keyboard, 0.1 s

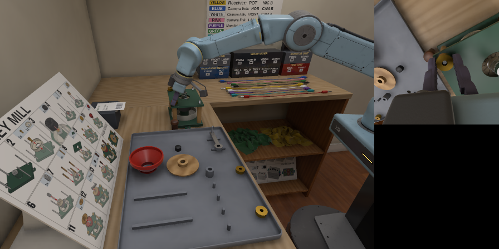R -48 332 741, -35 94 5, 14 0 99, 25. Camera 451, 0 50 86, 100 0 0

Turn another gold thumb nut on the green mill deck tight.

> a3 r1 w1 e9 x3
